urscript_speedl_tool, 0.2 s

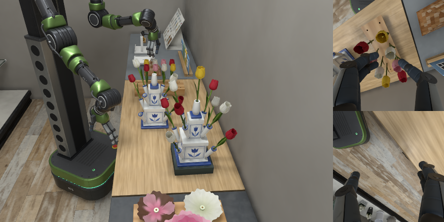R -278 783 924, -1 100 1, 85 1 -53, 126, tips 0 -75 146, 12 74 147, -12 74 147. L -62 620 1516, 1 100 -3, 46 3 89, 43, tips 0 30 145, 12 -29 147, -12 -29 146. Base. Camera 873, 1 57 82, 100 -2 0

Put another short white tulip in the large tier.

speedl(in_tool([0.000, 0.000, 0.000, 0.00, 0.00, 0.00]), a=5) # right
rq_move(0) # right
set_thumb([0.000, 0.000, 0.000]) # right
set_index([0.000, 0.000, 0.000]) # right
set_middle([0.000, 0.000, 0.000]) # right
speedl(in_tool([0.003, 0.007, 0.015, 0.01, 0.02, -0.02]), a=5) # left
rq_move(169) # left
set_thumb([0.000, 0.000, 0.000]) # left
set_index([0.000, 0.000, 0.000]) # left
set_middle([0.000, 0.000, 0.000]) # left
set_base([0.000, 0.000, 0.00])
